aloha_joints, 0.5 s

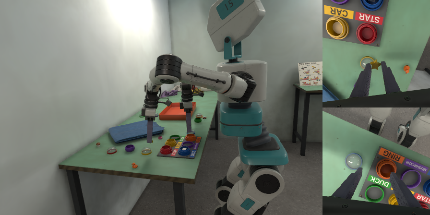R joints 85 25 -89 123 -94 91 -95, 317 -54 65, 0 1 -100, -22 98 1, 74. L joints 116 37 -122 107 -83 68 -98, 477 186 91, 14 5 -99, -29 96 0, 27. Torso joints 317. Base. Camera 104 1090 485, 30 -92 -24, -95 -29 -9
[2.021, 0.644, -2.129, 1.865, -1.449, 1.194, -1.718, 0.21, 1.491, 0.441, -1.559, 2.148, -1.645, 1.586, -1.658, 0.57, 0.317, 0.000, 0.000, 0.000]

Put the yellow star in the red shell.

[1.999, 0.604, -2.139, 2.095, -1.559, 1.147, -1.435, 0.17, 1.475, 0.703, -1.573, 2.269, -1.673, 1.571, -1.929, 0.57, 0.317, 0.000, 0.000, 0.000]
